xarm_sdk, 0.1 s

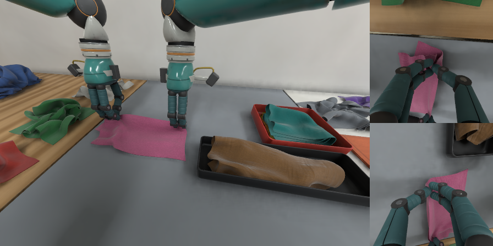R 462 89 33, -16 -1 -99, -99 -2 16, 0, tips 0 -9 145, 12 3 146, -12 4 147. L 455 283 34, -15 0 -99, 99 4 -15, 0, tips 0 10 145, 12 -4 147, -12 -2 147. Base. Head 12 38. Camera 192 18 248, 77 16 -62, 21 -98 0
right.set_servo_cartesian([462.0, 88.6, 32.9, 170.9, -0.1, -88.7])
right.set_gripper_position(0)
right.move_thumb(0.0, -8.7, 144.8)
right.move_index(11.5, 3.0, 146.0)
right.move_middle(-11.5, 4.0, 146.6)
left.set_servo_cartesian([455.4, 283.2, 33.8, -171.2, -0.2, 92.2])
left.set_gripper_position(0)
left.move_thumb(0.0, 9.6, 145.3)
left.move_index(11.5, -4.2, 146.6)
left.move_middle(-11.5, -1.9, 146.7)
base.move(0.0, 0.0, 0.0)
head.move(12.1, 38.0)

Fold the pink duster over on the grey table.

right.set_servo_cartesian([468.4, 88.5, 28.7, 171.1, -0.1, -88.7])
right.move_thumb(0.0, 5.0, 138.0)
right.move_index(11.5, -7.0, 141.2)
right.move_middle(-11.5, -7.6, 141.5)
left.set_servo_cartesian([461.9, 284.1, 29.6, -171.3, -0.3, 92.2])
left.set_gripper_position(4)
left.move_thumb(0.0, -5.0, 138.3)
left.move_index(11.5, 7.5, 141.0)
left.move_middle(-11.5, 10.5, 140.4)
